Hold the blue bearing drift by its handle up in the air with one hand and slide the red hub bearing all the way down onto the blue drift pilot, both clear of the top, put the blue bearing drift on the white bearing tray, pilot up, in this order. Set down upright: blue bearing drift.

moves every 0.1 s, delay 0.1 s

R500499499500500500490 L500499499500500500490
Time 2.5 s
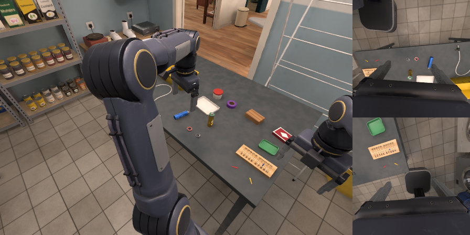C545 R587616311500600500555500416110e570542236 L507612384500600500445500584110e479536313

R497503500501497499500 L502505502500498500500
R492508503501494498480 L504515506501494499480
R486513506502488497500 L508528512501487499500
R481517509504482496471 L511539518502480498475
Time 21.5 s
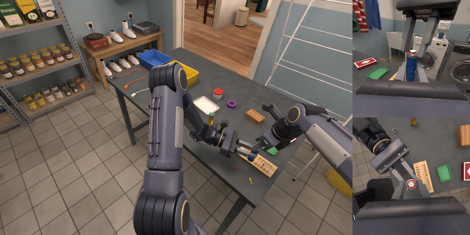C545 R577638349483595526584500555040e586566257 L578647348592512462461500408025e494569355

hold
hold
R499499499
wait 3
R501490497500500500508
R502481493
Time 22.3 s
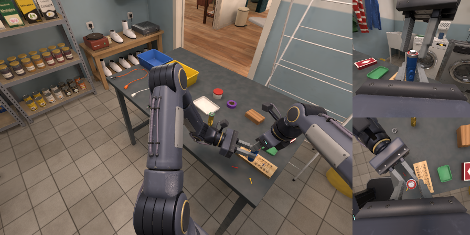C545 R576638349483595526584500555040e585566257 L578647348592512462462500408025e494569355

R505472483
R508469471 L499497499
R513473461 L496488503500499500500
R514482456 L491478511500496500500
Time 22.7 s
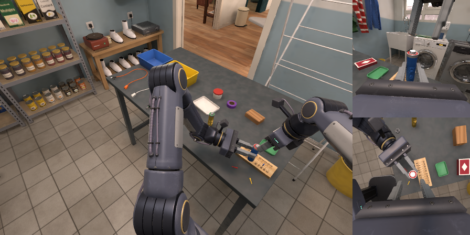C545 R579627341483595527584500555048e587559250 L578647348592512462461500408025e494569355

R514490458500500500500 L486470528500491500500
R511495464 L482468543500486499500
R509498472 L481470554500483499500
R506498479 L482477557500483500500
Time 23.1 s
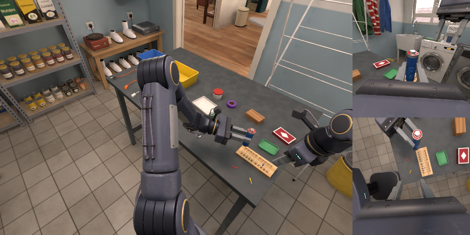C545 R585623326483595527584499555048e590551235 L572635362596511476476500403025e489561349

R504499487 L482483559500483500500
R502499492 L481486562501483500500
L482490561501483499500
R500499497 L482494562500483499500
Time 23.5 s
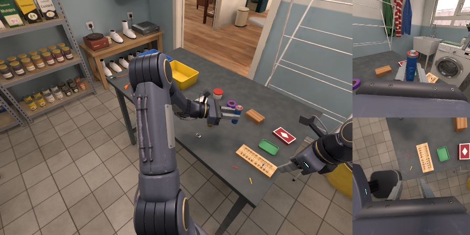C545 R586623321483595526584500555048e591549230 L564629387599512499499501400025e484558346

L482498563500483500500
L482501563500483500500
L483505561500483500500
L483510562500483500500
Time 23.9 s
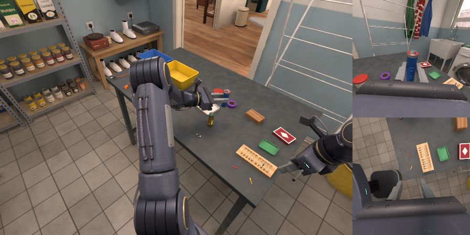C545 R586623321483595526584500555048e591549229 L557628413597511522522500403025e483562349

L483516560500483500500
L483522557500484500500
L484530553500484500500
L486537547500485500500
